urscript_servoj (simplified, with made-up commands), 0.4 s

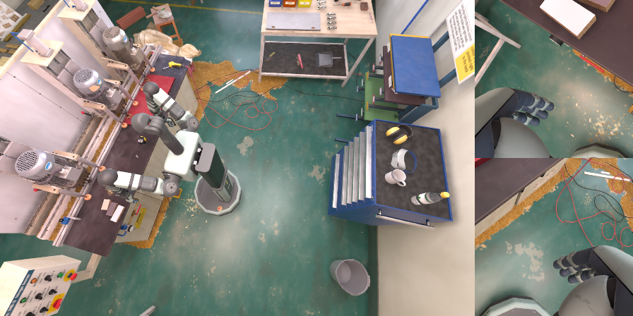R joints 140 16 -7 125 12 -12 77, 387 -294 972, 5 53 -85, -7 -84 -53, 81, tips 12 -10 103, 18 89 104, 4 90 105, -10 90 102. L joints 135 6 -8 116 5 -17 74, 430 270 970, -4 -52 -85, -7 -85 52, 81, tips 13 11 103, 18 -89 104, 3 -90 105, -11 -90 102. Torso joints 821. Base. Camera -437 350 2327, 13 -34 -93, -98 -21 -6
right: servoj([2.4480, 0.2752, -0.1296, 2.1837, 0.2113, -0.2025, 1.3352])
right: rq_move(0)
right: set_thumb([0.012, -0.010, 0.103])
right: set_index([0.018, 0.089, 0.104])
right: set_middle([0.004, 0.090, 0.105])
right: set_ring([-0.010, 0.090, 0.102])
left: servoj([2.3598, 0.1110, -0.1330, 2.0285, 0.0802, -0.2936, 1.2951])
left: rq_move(0)
left: set_thumb([0.013, 0.011, 0.103])
left: set_index([0.018, -0.089, 0.104])
left: set_middle([0.003, -0.090, 0.105])
left: set_ring([-0.011, -0.090, 0.102])
set_torso([0.821])
set_base([0.000, 0.000, 0.0000])

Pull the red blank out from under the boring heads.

right: servoj([2.4485, 0.2735, -0.1281, 2.1849, 0.2119, -0.2023, 1.3371])
right: set_middle([0.004, 0.089, 0.105])
left: servoj([2.3595, 0.1124, -0.1345, 2.0285, 0.0796, -0.2931, 1.2933])
left: set_thumb([0.013, 0.010, 0.103])
set_base([0.026, -0.117, 0.0117])
